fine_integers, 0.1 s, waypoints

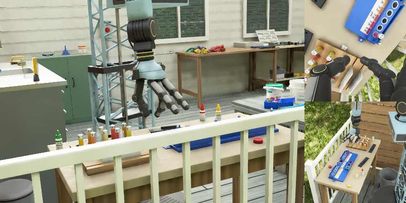R 484 -333 139, 9 1 -100, 99 15 9, 25, tips 0 -25 176, 30 124 158, 0 23 178, -30 124 158. Camera 1372 -1140 432, -72 66 -21, 68 73 -5
48424,-33274,13891,20153,23348,1023,2517,0,-2540,17602,3034,12401,15761,0,2307,17775,-3034,12383,15780

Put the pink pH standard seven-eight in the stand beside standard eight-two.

41558,-39341,12649,19777,23821,961,2605,0,-2635,17597,3034,12345,15760,0,2316,17778,-3034,12518,15651
